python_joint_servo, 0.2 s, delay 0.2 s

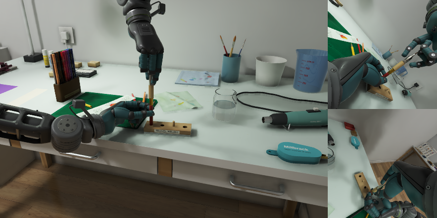R joints 92 22 -110 80 107 -104 -165, 492 -148 156, 1 6 -100, -76 -65 -5, 11, tips 15 28 125, 15 65 126, 6 44 74, -10 40 66. L joints 27 16 -79 80 97 34 29, 485 -143 56, 28 -96 -3, -96 -28 1, 4, tips 16 -39 124, 22 -59 123, 5 -58 122, -10 -40 67. Torso joints 421. Base. Camera -123 -372 372, 86 27 -43, 29 -96 0
right.servo_j([1.609, 0.389, -1.919, 1.405, 1.861, -1.812, -2.875])
right.gripper.move(0.011)
right.move_thumb(0.015, 0.028, 0.125)
right.move_index(0.015, 0.065, 0.126)
right.move_middle(0.006, 0.044, 0.074)
right.move_ring(-0.010, 0.040, 0.066)
left.servo_j([0.468, 0.283, -1.379, 1.397, 1.690, 0.600, 0.501])
left.gripper.move(0.004)
left.move_thumb(0.016, -0.039, 0.124)
left.move_index(0.022, -0.059, 0.123)
left.move_middle(0.005, -0.058, 0.122)
left.move_ring(-0.010, -0.040, 0.067)
torso.move(0.421)
base.move(0.000, 0.000, 0.000)

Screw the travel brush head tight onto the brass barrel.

right.servo_j([1.610, 0.391, -1.920, 1.412, 1.856, -1.806, -2.869])
right.gripper.move(0.009)
right.move_thumb(0.015, 0.031, 0.125)
right.move_index(0.015, 0.062, 0.126)
left.gripper.move(0.000)
left.move_thumb(0.018, -0.059, 0.116)
left.move_index(0.021, -0.049, 0.119)
left.move_middle(0.005, -0.050, 0.118)
left.move_ring(-0.010, -0.040, 0.066)
